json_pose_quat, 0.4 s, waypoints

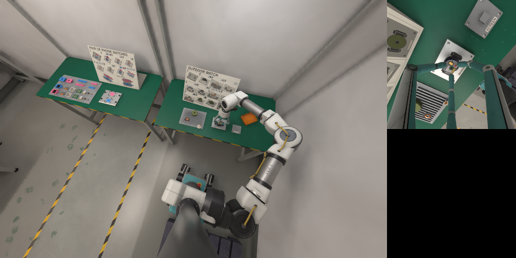R 610 -31 801, 0 0 -100, -99 -11 0, 32, tips 0 -22 198, 20 12 199, -20 11 199. Camera 129 15 1764, 33 13 -93, 35 -94 0
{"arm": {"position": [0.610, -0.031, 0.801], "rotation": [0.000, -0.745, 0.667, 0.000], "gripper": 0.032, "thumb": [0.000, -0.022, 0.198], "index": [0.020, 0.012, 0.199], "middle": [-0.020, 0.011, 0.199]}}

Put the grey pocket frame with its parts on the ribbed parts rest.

{"arm": {"position": [0.586, 0.079, 0.812], "rotation": [0.001, -0.750, 0.662, 0.001], "gripper": 0.018, "thumb": [0.000, -0.012, 0.195], "index": [0.006, 0.003, 0.195], "middle": [-0.006, 0.003, 0.195]}}
